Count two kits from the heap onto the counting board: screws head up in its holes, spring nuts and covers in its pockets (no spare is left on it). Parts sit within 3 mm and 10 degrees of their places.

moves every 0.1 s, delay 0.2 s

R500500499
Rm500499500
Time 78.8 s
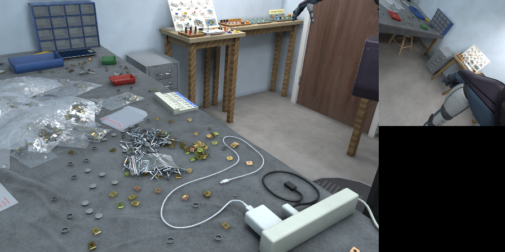C526 R643554650500600500429500570080t513490603i518589604m503590605r489590602l476588586e726523628

Ri498500500m500484499r500491501l500498501
R499499499i496500500m500463488r500464495l502480506
Ri496500500m501453468r502446473l505455497
Ri497500500m502465463r502457456l506449473
Rl503468461
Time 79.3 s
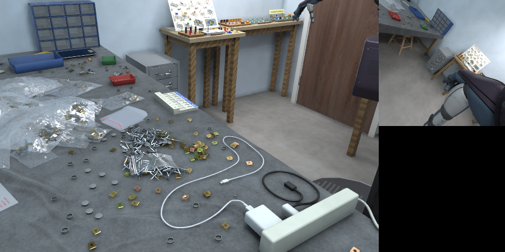C526 R643554650500600500429500570068t513490603i514589604m504552592r490553596l478565591e726523628

Rl502490471
Rm500499494l501500488
Rr500500496l501500495
Rm500500497r500501497 B501500502
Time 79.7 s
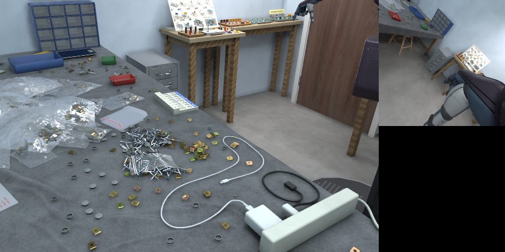C526 R643554650500600500429500570060t513489603i513589604m505536564r491533559l482533553e726523628

Rr500501497 B503499507
Rl500500499 B507497513
B511496520
B514495528
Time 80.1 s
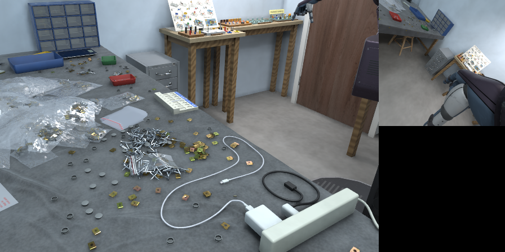C526 R640553650500600500427500569060t513489603i513589604m505536563r491534556l482533550e724523629

B517494535
B520493541
B524493547
B527492553
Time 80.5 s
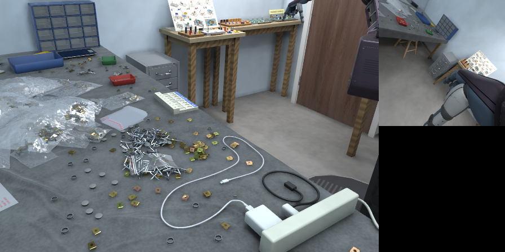C526 R626553651500600500421500562060t513489603i513589604m505536563r491534556l482533550e711523638

B530491559
B532490563
B535490568
B537489573
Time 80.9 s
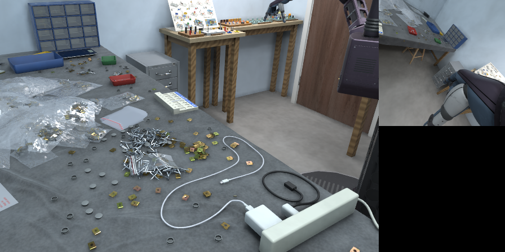C526 R597553649500600500411500546060t513489603i513589604m505536563r491534556l482533550e687523650

B539489577
B540488579
B542488581
B543488585
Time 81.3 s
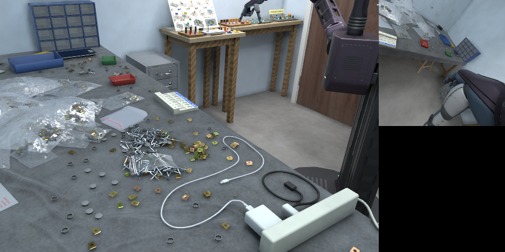C526 R568554640500600500404500528060t513489603i513589604m505536563r491534556l482533550e652523660

B545488588
B545487589
B545487588
B545488588
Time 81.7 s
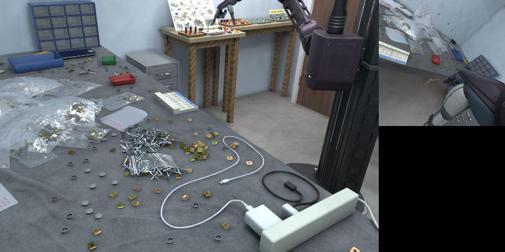C526 R530554619500600500400500500060t513489603i513589604m505536563r491534556l482533550e610523661

B545488588
B544488587
B544487586
B543488585
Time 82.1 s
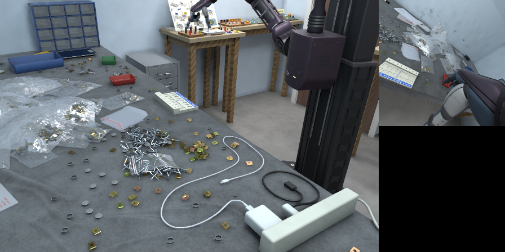C526 R502554591500600500403500475060t513489603i513589604m505536563r491534556l482533550e569523652

B542488582
B540489578
B538489574
B536489570
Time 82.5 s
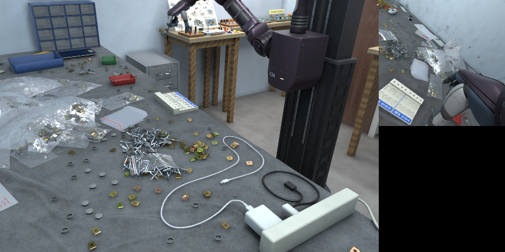C526 R484554559500600500412500453060t513489603i513589604m505536563r491534556l482533550e534523634

B533490565
B530491561
B528492556
B525492549
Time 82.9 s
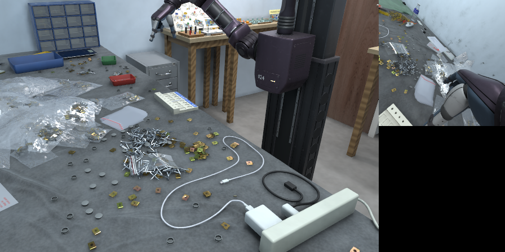C526 R475554535500600500421500439060t513489603i513589604m505536563r491534556l482533550e509523614

B522492544
B519493538
B515495531
B512496524
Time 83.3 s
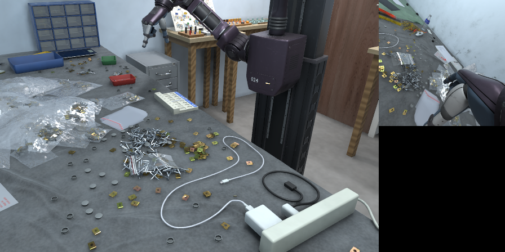C526 R471554513500600500430500428060t513489603i513589604m505536563r491534556l482533550e495523598

B509497517
B506498510
hold
hold
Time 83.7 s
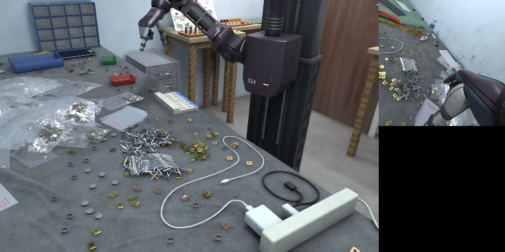C526 R470554506500600500434500425060t513489603i513589604m505536563r491534556l482533550e489523591

hold
hold
hold
R499500506500492500500t500507501i500493501
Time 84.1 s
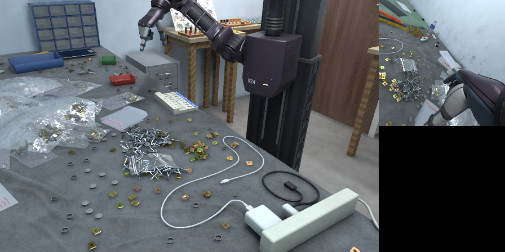C526 R471554506500600500434500425060t513489603i513589604m505536563r491534556l482533550e489523591

R496500513500485500500t500511498i500489497
R493500524500480500500t500511495i500486491
R491500531500479500500t500512489i500488487
R492499539500478500500t500511488i500490490
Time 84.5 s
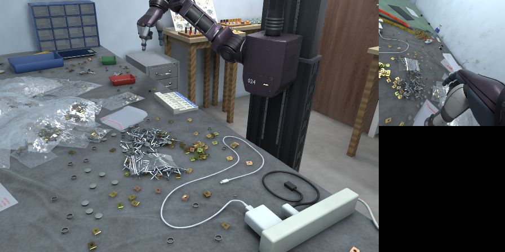C526 R469554512500600500449500414041t513501601i513574599m505536563r491534556l482533550e487528596

R493500545500479500500t501512491i501490495
R495501549500479500500t501511496i501490499
R498504550501479500500t500506499i500495500e501529533
R500516543501480500500t500503500i500495500e504528532
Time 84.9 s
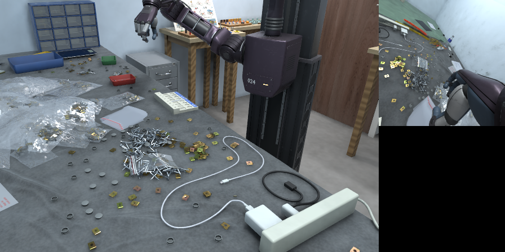C526 R466554527500600499471499404022t514514591i514563592m505536563r491534556l482533550e484540608

R502531536501482500500i501496500e505531530
R503547525501488500500
R503556517t500503500
R502557510t501504500
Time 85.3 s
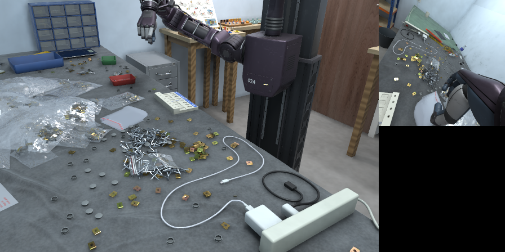C526 R467564542500600499494499400017t514517591i515557592m505536563r491534556l482533550e486552620

R502552506t501506498i501494498m500500499r500500499l500500499
R501541503t500502500i499500500m500500499r500499500l500500499
R501532501t500505498i500495498r500500499
R501522500t500499501i499503501m500500501r500500501l500500501
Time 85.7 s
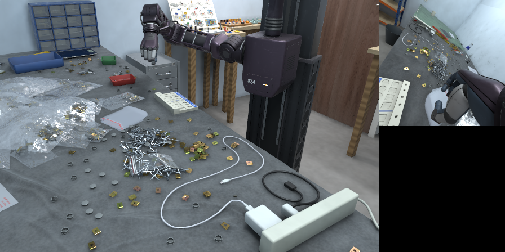C526 R467584545500600500495500400010t514523590i515554591m505536562r491534555l482533550e486569624

R501516499
Rt500498501e503503504
R500503499
Re502498503
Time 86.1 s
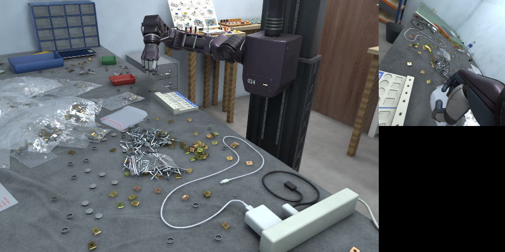C526 R467591545500600500495500400011t514522591i514556592m505536563r491534556l482533550e487573625

hold
hold
hold
hold
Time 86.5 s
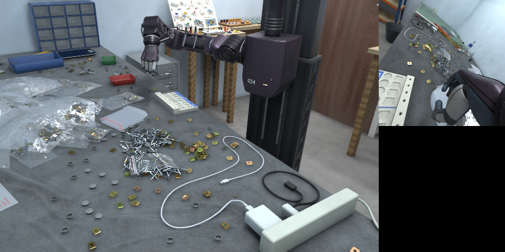C526 R467591545500600500495500400011t514522591i514557592m505536563r491534556l482533551e487573626

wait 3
R502499499
hold
hold
R500500499
hold
R500500494500504500500
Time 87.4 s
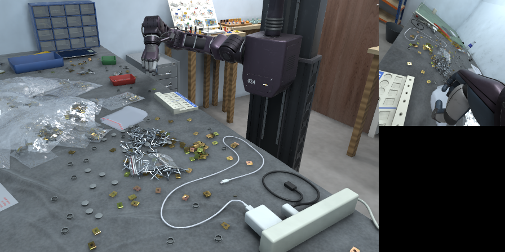C526 R467591545500600500495500400011t514522591i514557592m505536563r491534556l482533551e487573626

R499500486500510500500
R498500472500515500500
R497500459500517500500e486471477
R499500447500517500500e483463466
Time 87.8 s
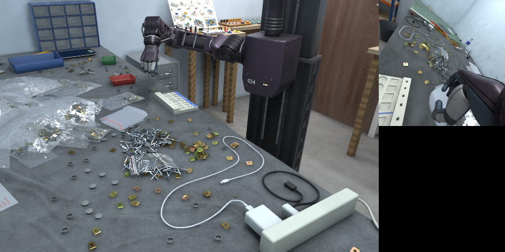C526 R467591540500600500484500401012t514522591i514557592m505536563r491534556l482533551e485569624

R502500440499517500500
R506499438499518501500
R512499437499518501500
R519499438499518501500
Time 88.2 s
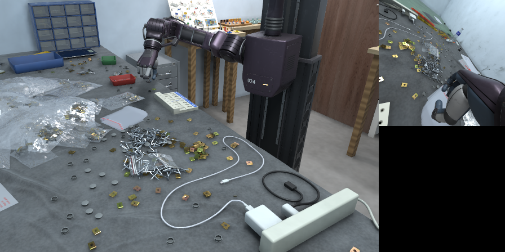C526 R466591520500600500463500407012t514522591i514557592m505536563r491534556l482533551e479554608

R526499441499518501500e499465435
R533499445499518500500e506466434
R540499450499518500500
R546499457500517500500
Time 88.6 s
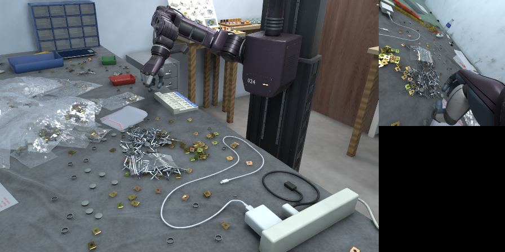C526 R476591495500600500440500420012t514522591i514557592m505536563r491534556l482533551e477540583

R551499463500517500500e524473438
R556500469499518500500e532472441
R559500474499518501500e541470444
R559507480499517500500e549471447
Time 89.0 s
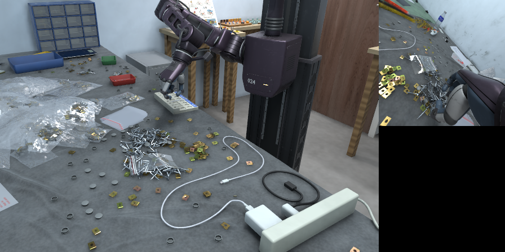C526 R495591481500600500423500436012t514522591i514557592m505536563r491534556l482533551e485530559

R556517485500517500500e549480449
R546531490500514500500e538497453
R533542494500508500500e523513459
R520544496e511518469
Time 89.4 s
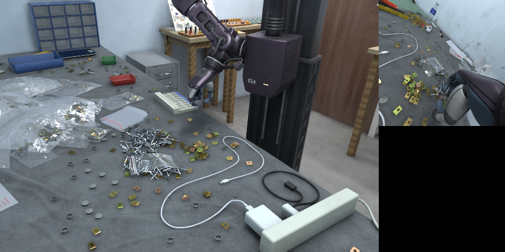C526 R513597475499600500413500451012t514522591i514557592m505536563r491534556l482533551e502523539

R511539499
R505529500
R502521500
R501513500
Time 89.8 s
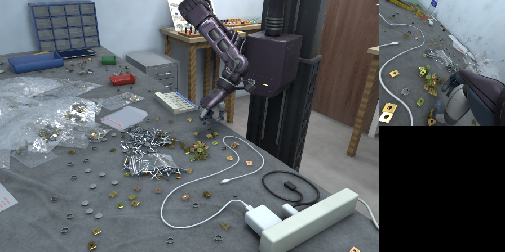C526 R519613474500600500412500453012t514522591i514557592m505536563r491534556l482533551e505529529

hold
hold
hold
hold
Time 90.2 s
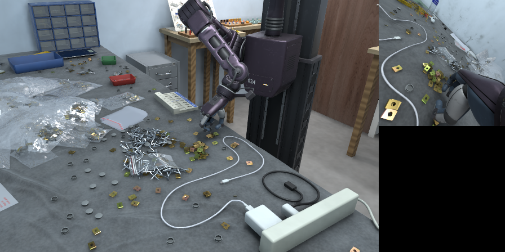C526 R519615474500600500412500453012t514522591i514557592m505536563r491534556l482533551e504532528

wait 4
R500498501500493500500
R500497500500486500500
R500497500500480500500
R501497499500479500500e479508514
R501496499500479500500e475513515
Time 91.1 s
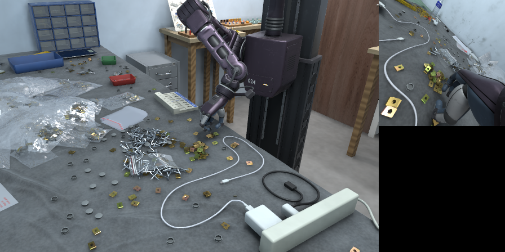C526 R519614474500600500419500441012t514522591i514557592m505536563r491534556l482533551e502531530

R501496499500480500500e474516515
R501496498500480500500
R502497497500480500500
R502498496500480500500
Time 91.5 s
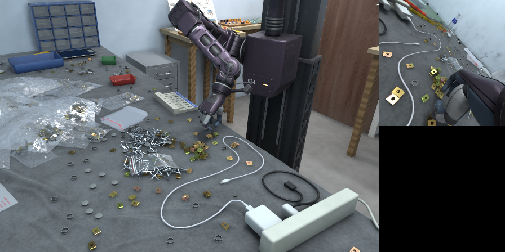C526 R519613474500600500438500421012t514522591i514557592m505536563r491534556l482533551e493536536

R502499495500480500500
R502500495500480500500
R501500495500479500500
R502501496500479500500
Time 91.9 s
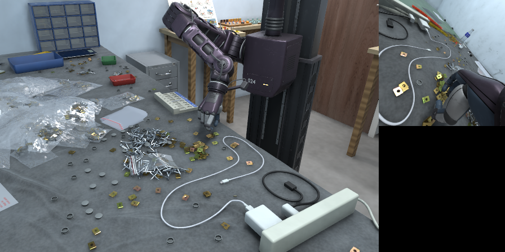C526 R519613472500600500458500409012t514522591i514557592m505536563r491534556l482533551e489537540

R501501497500480500500e494502508
R502502498500480500500
R502502498500480500500
R502503499500480500500
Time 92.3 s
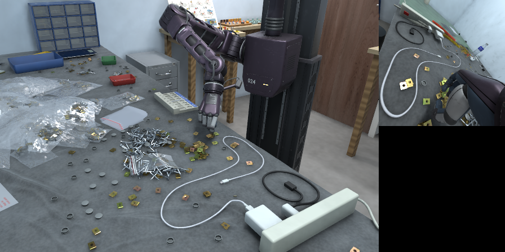C526 R519613471500600500484500401012t514522591i514557592m505536563r491534556l482533551e487538543

R501502499500479500500
R501502499500480500500
R501502499500480500500e493509504
R502502499500480500500
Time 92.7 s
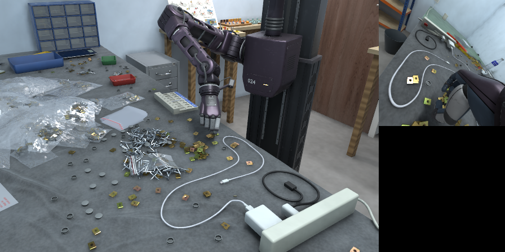C526 R519614470500600500514500401012t514522591i514557592m505536563r491534556l482533551e486539545

R501502500500480500500
R501501500500486500500
hold
hold
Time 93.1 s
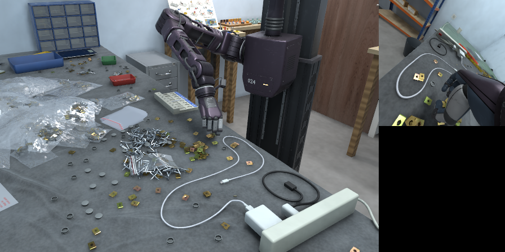C526 R520615470500600500535500406012t514522591i514557592m505536563r491534556l482533551e483544546

hold
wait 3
R502500500
hold
hold
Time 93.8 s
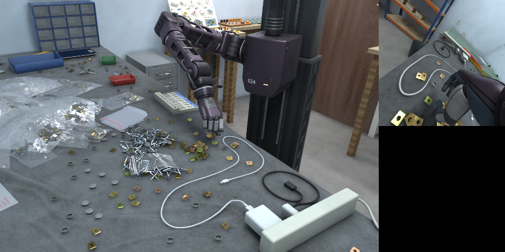C526 R520615470500600500538500408012t514522591i514557592m505536563r491534556l482533551e482545546

hold
R502507501500496500500
R503514502500492500500
R503519502500490500500
R503517502500490500500
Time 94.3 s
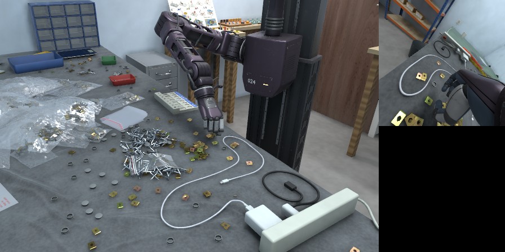C526 R520617470500600500541500409012t514522591i514557592m505536563r491534556l482533551e482547545

R503514502500493500500
R503510502
hold
R502502501
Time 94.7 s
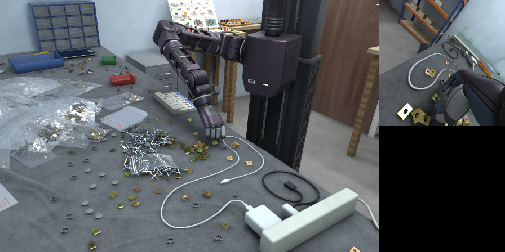C526 R521623471500600500551500414012t514522591i514557592m505536563r491534556l482533551e480553545

hold
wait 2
R501501500
R501503500500499501500e502499497
R501505500e502501496
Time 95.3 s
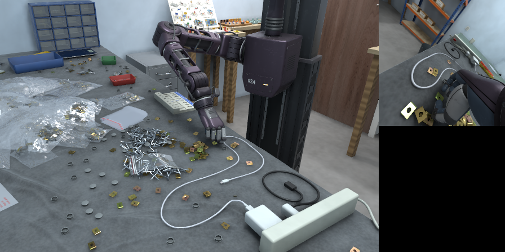C526 R521624471500600500551500414012t514522591i514557592m505536563r491534556l482533551e480553544

R501506499e501502497
R501506500e500503498
R501506500e500502499
R501499500
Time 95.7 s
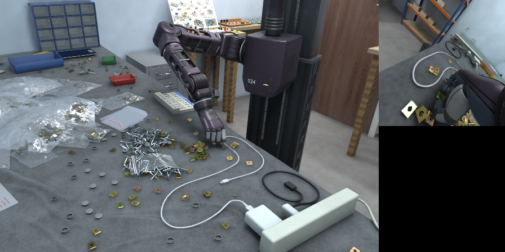C526 R521626471500600500552500414011t514522591i514556591m505536563r491534556l482533551e480553543

hold
R501499500i500501501
hold
hold
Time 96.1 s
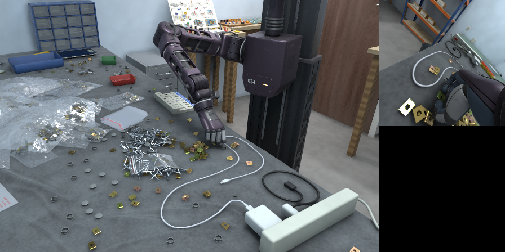C526 R521626471500600500552500414011t514522590i514557591m505536563r491534556l482533551e480553544

hold
Rt500505500i500495500
hold
Ri500495500
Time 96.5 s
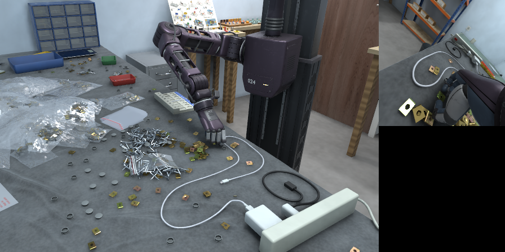C526 R521626471500600500552500414008t514524591i514555592m505536563r491534556l482533551e480553544

Ri500495500
Ri500495500
Rt500501500i500495500
Ri500499500
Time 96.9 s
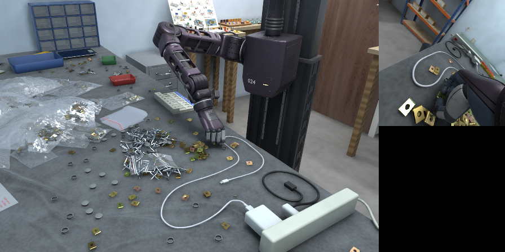C526 R521626471500600500552500414003t514527591i515550592m505536563r491534556l482533551e480553544

Rt500500499i500498499m500500499r500500499l501500499
R501501500t501502498i501497498m500500497r500500497l501500498
hold
Rt501504498i501496498m500500497l501500498
